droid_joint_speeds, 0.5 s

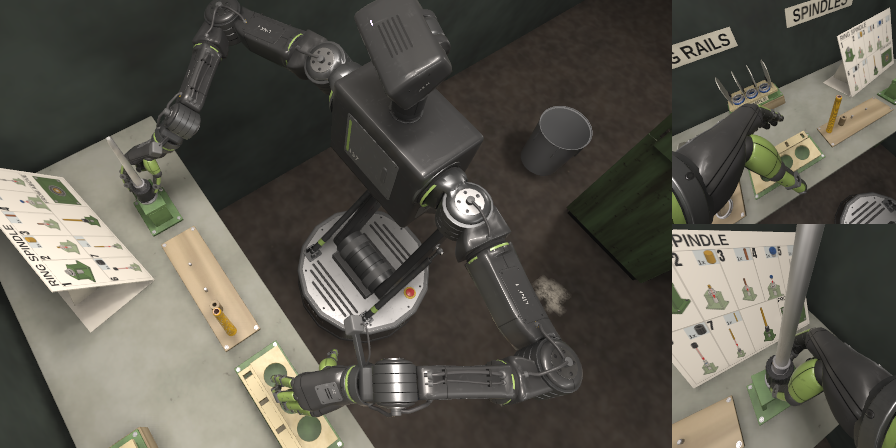R joints 60 74 -71 116 36 -63 112, 521 -349 937, 37 32 -87, 67 -74 2, 39, tips 14 19 124, 24 73 125, 6 72 125, -10 42 57, -22 42 52. L joints 86 77 -68 111 101 -63 32, 457 266 1090, -8 -43 -90, -98 18 0, 96, tips 15 12 123, 21 -106 124, 4 -106 125, -13 -107 122, -28 -104 102. Torso joints 414. Base. Camera 513 366 2005, -28 -30 -91, -80 60 5

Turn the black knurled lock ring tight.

[0.09, -0.64, 0.01, -0.17, -0.19, -1.41, 1.02, 0.75, 0.000, -0.012, 0.004, 0.000, 0.008, 0.002, -0.001, 0.008, 0.003, 0.000, 0.000, 0.000, -0.001, 0.002, -0.003, 0.01, 0.00, 0.00, 0.00, 0.00, -0.01, 0.00, 0.00, 0.000, 0.000, 0.000, 0.000, 0.000, 0.000, 0.000, 0.000, 0.000, 0.000, 0.000, 0.000, 0.000, 0.000, 0.000, -0.002, 0.000, 0.000, 0.000]
